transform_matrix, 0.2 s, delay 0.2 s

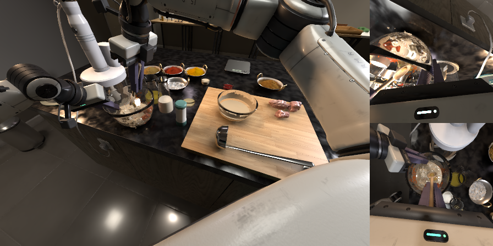R 573 -18 168, 25 22 -94, 68 -74 0, 10. L 631 97 62, 54 -30 -78, 21 95 -22, 11. Base. Head -22 47. Camera 144 -30 401, 63 -26 -73, -38 -93 0
right matrix: 0.694 0.676 0.250 0.573 0.638 -0.737 0.223 -0.018 0.335 0.005 -0.942 0.168; gripper: 0.010
left matrix: -0.814 0.211 0.541 0.631 0.045 0.952 -0.304 0.097 -0.579 -0.224 -0.784 0.062; gripper: 0.011
base: 0.000 0.000 0.000
head: -0.384 0.821

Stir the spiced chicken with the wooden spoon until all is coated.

right matrix: 0.599 0.693 0.402 0.546 0.573 -0.721 0.389 -0.036 0.559 -0.003 -0.829 0.177; gripper: 0.001
left matrix: -0.819 0.212 0.534 0.630 0.040 0.948 -0.315 0.096 -0.573 -0.237 -0.785 0.062; gripper: 0.000
